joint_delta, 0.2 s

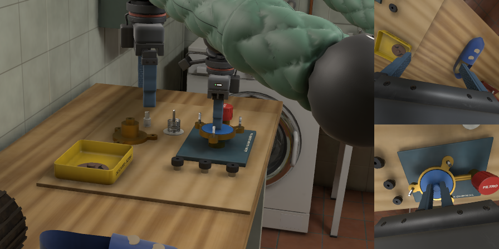R joints -38 115 37 130 103 -75 -112, 571 -359 79, 0 0 -100, -26 -97 0, 17. L joints 107 21 -87 92 -74 98 -108, 764 -57 247, 0 0 -100, 0 100 0, 110. Torso joints 563. Camera 854 987 553, -15 -93 -33, -99 14 4

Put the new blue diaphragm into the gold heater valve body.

R492496508500497496501517
